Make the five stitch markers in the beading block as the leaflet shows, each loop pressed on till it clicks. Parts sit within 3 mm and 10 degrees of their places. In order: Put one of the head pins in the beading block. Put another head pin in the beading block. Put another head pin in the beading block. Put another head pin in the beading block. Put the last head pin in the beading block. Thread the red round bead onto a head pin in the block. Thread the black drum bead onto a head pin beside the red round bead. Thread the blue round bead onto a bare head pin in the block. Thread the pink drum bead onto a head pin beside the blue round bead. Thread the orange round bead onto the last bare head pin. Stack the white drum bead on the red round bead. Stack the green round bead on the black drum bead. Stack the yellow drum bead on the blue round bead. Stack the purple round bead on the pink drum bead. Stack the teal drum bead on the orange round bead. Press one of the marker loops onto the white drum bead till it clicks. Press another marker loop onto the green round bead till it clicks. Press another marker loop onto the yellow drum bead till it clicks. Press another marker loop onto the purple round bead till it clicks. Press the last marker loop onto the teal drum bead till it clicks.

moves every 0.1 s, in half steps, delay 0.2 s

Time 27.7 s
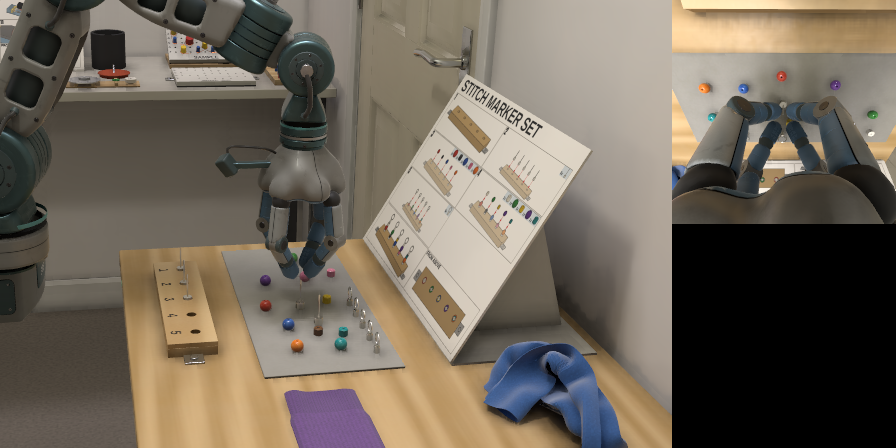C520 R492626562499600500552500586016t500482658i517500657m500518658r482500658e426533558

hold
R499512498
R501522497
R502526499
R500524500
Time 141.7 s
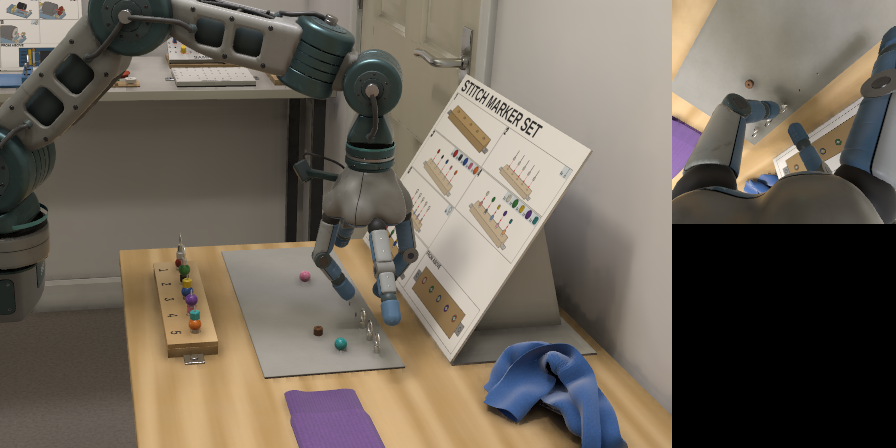C520 R513627549500600500597500524023t500479657i624500638m500521657r375500638e443544553

R502524499
R502532499
R502532499
R500526500
R500520500
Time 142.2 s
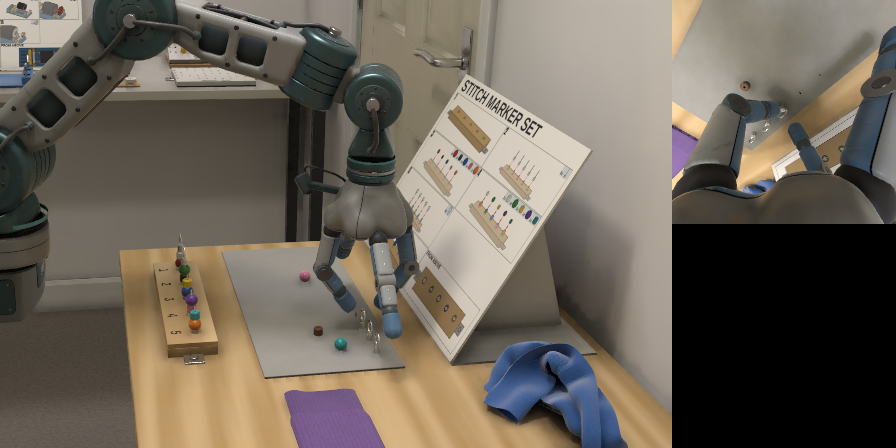C520 R513633549500600500597500524023t500479657i624500638m500521657r375500638e445546553

R500510500
R500504500
hold
hold
Ri500500499m500499500r499500499
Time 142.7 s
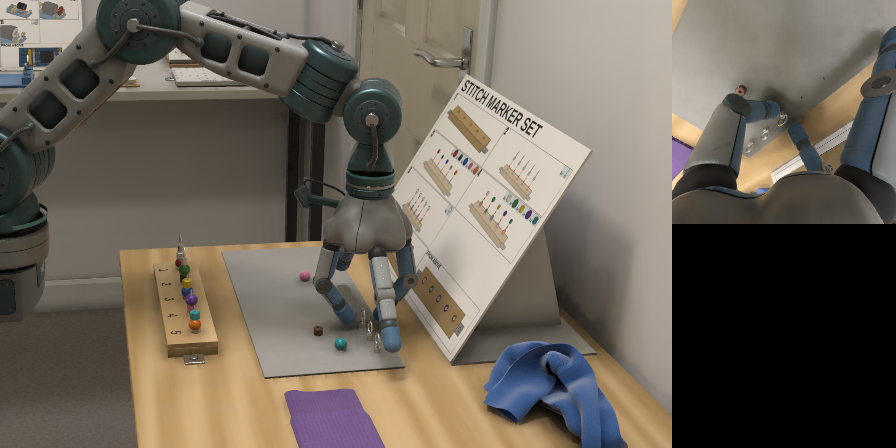C520 R513636549500600500597500524023t500479657i624500638m500521657r375500638e445546553

Rt500511500i502500498m500493500r498500497
hold
Rt500511499m500493500r499500499
Rm500492499
Rm500493499
Rt500501500
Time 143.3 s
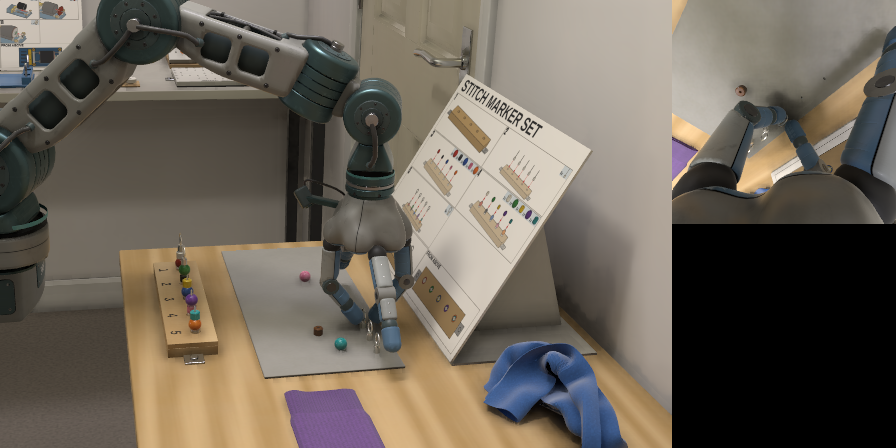C520 R513636549500600500597500524003t500491657i626500636m500513657r374500636e445546553

hold
hold
hold
R494488500
R486474502
R463468505
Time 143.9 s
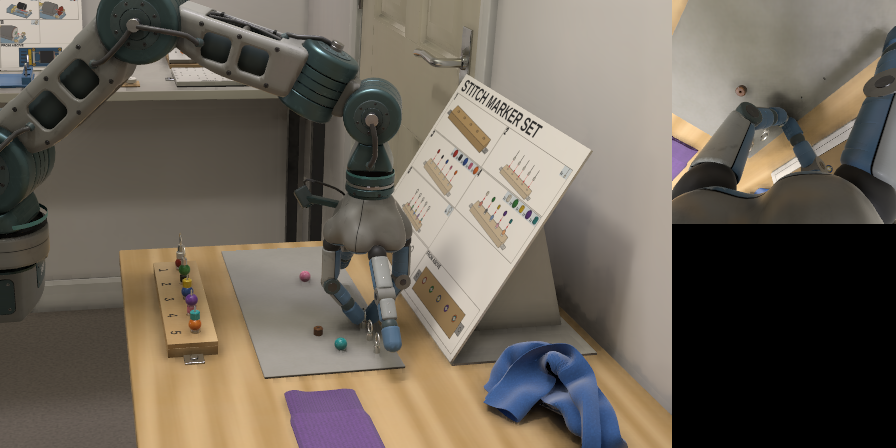C520 R513636549500600500597500524000t500492657i626500636m500509657r374500636e445546553

R439470510
R417470513
R400468516
R394470516
R392472517
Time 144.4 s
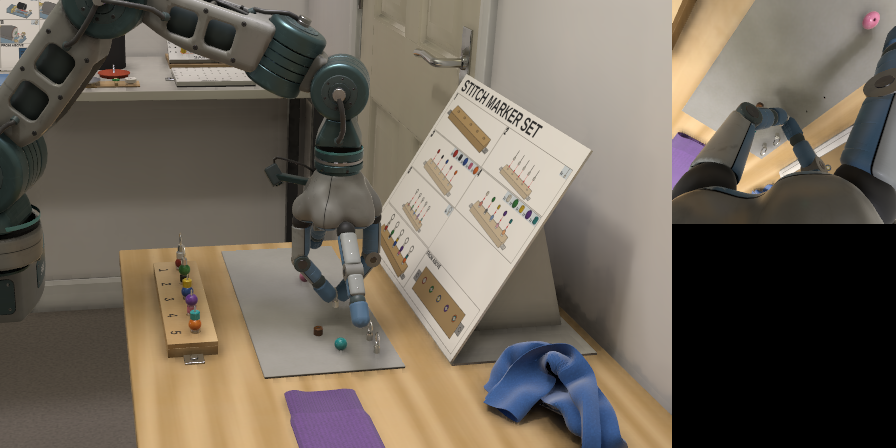C520 R499628552501600500597499524000t500492657i626500636m500508657r374500636e428535553

R392476517
R392480517
R396484516
R404492514
R425502512
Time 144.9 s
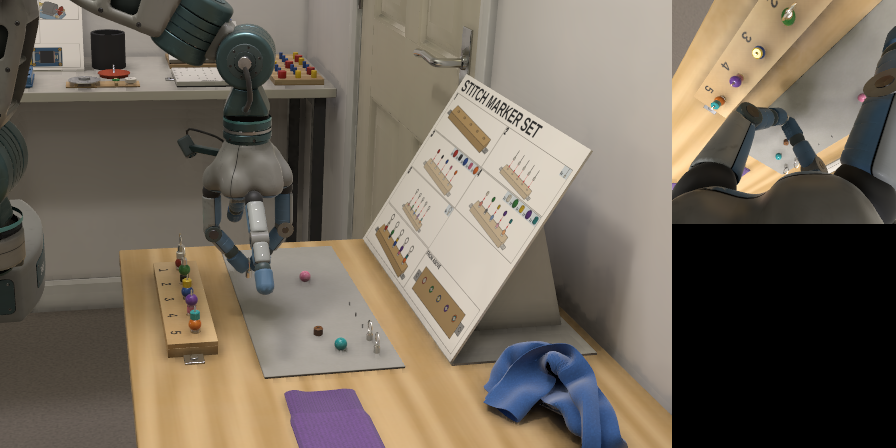C520 R470621556501600500597499524000t500492657i626500636m500508657r374500636e400527552

R449508508
R476508506
R492504501
hold
hold
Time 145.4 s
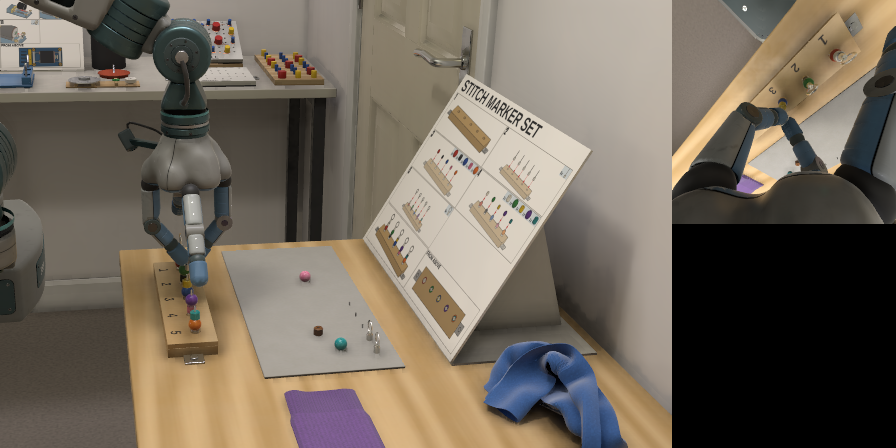C520 R456622558501600500597499524000t500492657i626500636m500508657r374500636e390526550

hold
hold
R500504500
R500508500
R500510500
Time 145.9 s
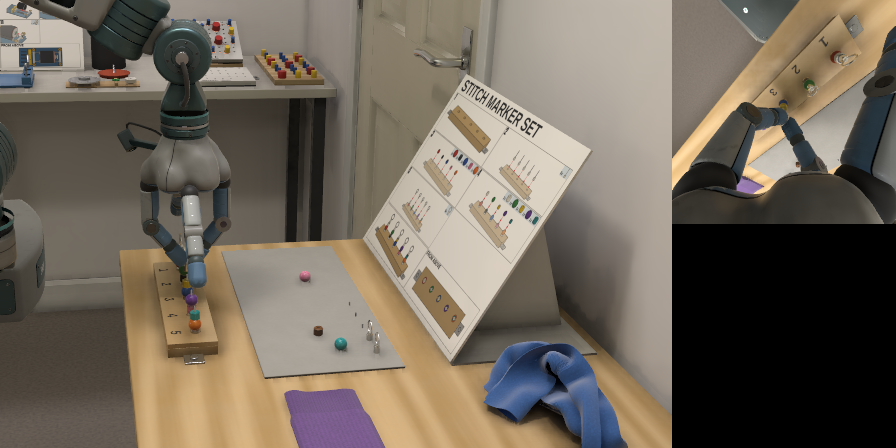C520 R456622558500600500597500524000t500492657i626500636m500508657r374500636e391526550

R500508500
R500508500
R500508500
R500506500
R500504500
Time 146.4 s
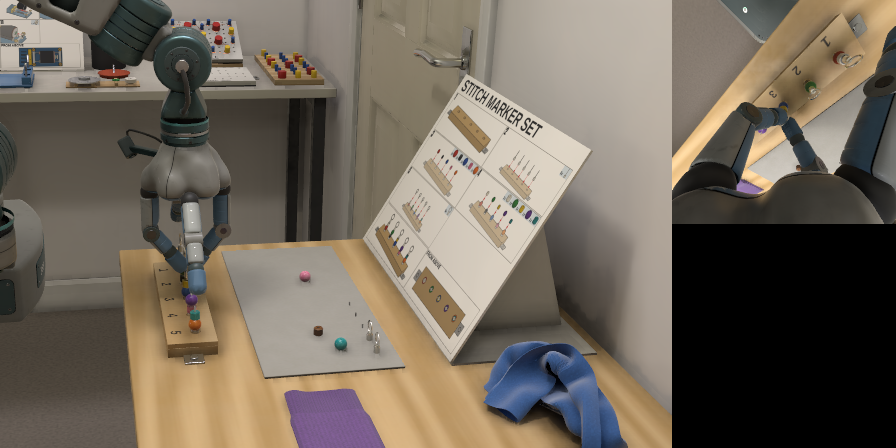C520 R456625558500600500597500524000t500492657i626500636m500508657r374500636e392526551

hold
hold
Rt500504498m500495497
Rt500506496
Rt500508495m500494496
Rt500508495m500493495
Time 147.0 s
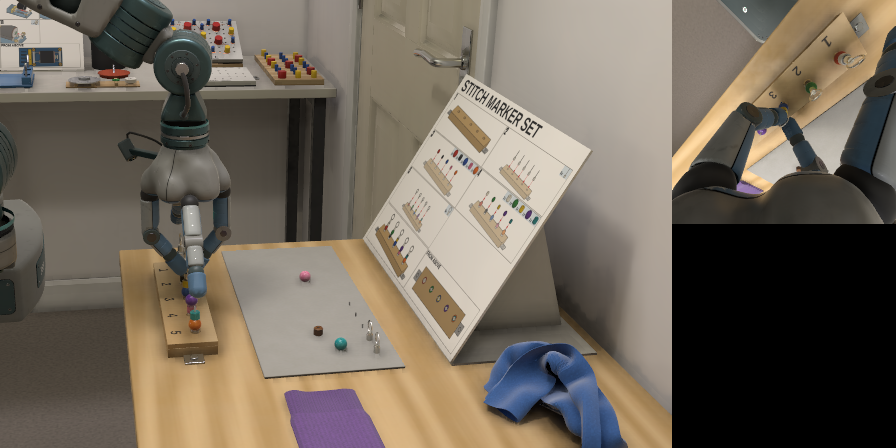C520 R456625558500600500597500524000t500494656i626500636m500507656r374500636e392526551

Rt500508495m500491494
Rt500507496m500489493
Rt500505497m500487491
Rt500504498m500486490
Rt500503499
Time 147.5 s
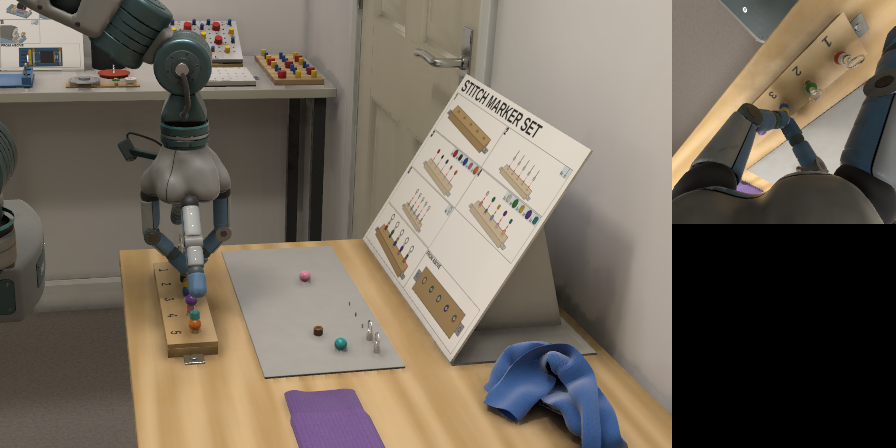C520 R456625558500600500597500524000t500497654i626500636m500506654r374500636e392526551

hold
hold
hold
R500504500
R500508500
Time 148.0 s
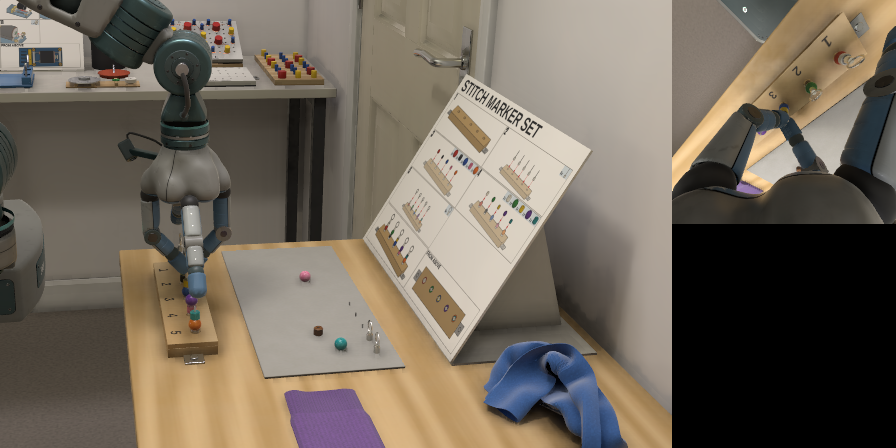C520 R456625558500600500597500524000t500496655i626500636m500505654r374500636e392526551

R500512500
R500516500t500499501m500496499
R500518500t500498501m500495498
R500514500t500497502m500493498
R500506500t500497502m500491497
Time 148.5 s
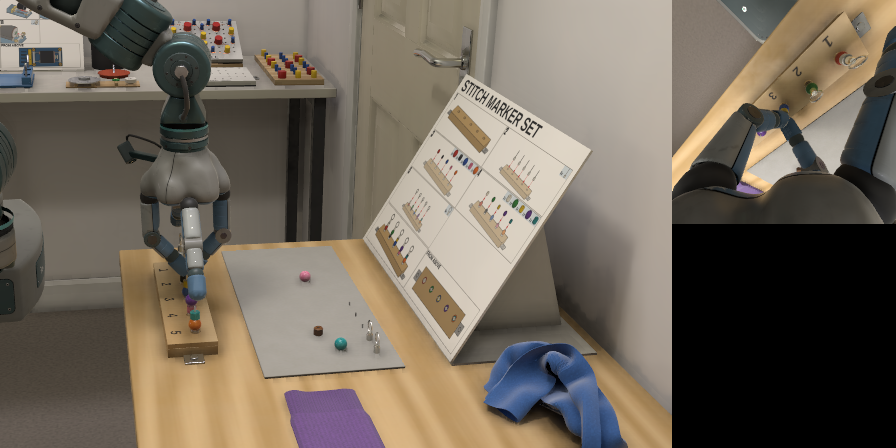C520 R456626558501600500597499524000t500496654i626500636m500505654r374500636e393526551

R500500500t500497502m500490496
Rm500490495
R500502500
hold
hold
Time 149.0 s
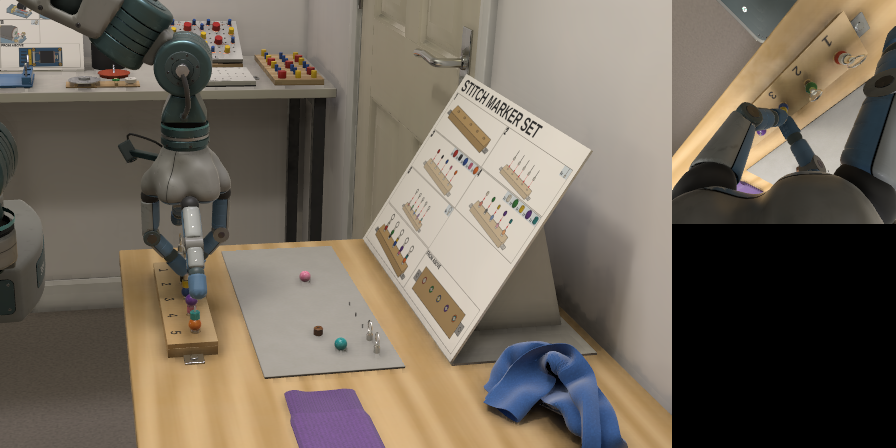C520 R456626558500600500597500524000t500493656i626500636m500503655r374500636e392526551

R498502501t500501499m500501499
R498500501t500499500m500502500
R500498500t500496500m500504500
R502496499t500493501m500506500
R502488499t500485501i499500501m500515501e497502493
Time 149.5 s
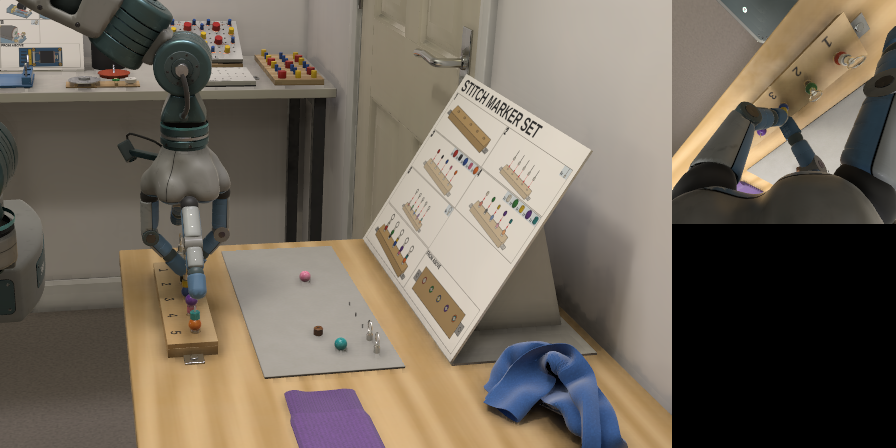C520 R456625558500600500597500524000t500492656i626500636m500505655r374500636e392526551

R506476498t500488501m500516502r501500501
R521462493t500492501i498500502m500512502r502500502
R543456488
R568464482m500502501
R587476474t500501500
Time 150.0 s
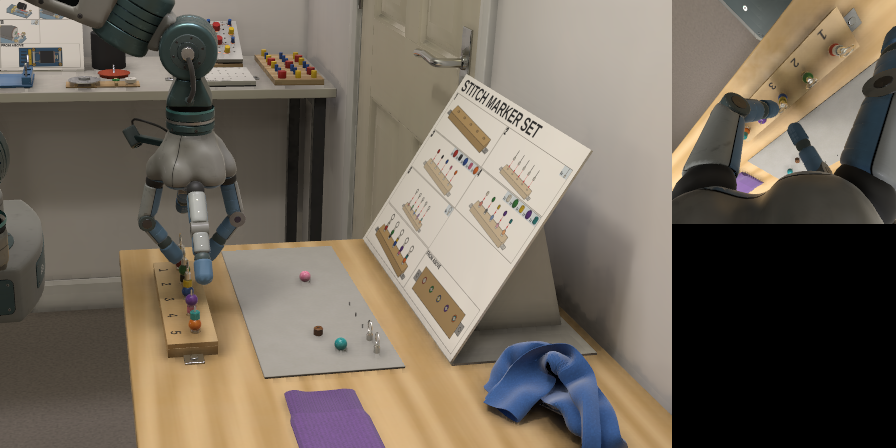C520 R460618557500600500597499524025t500477657i625500637m500521657r375500637e393527550

R599492472
R601504471
R601514473m500499500
R599520473
R599524472t500501500
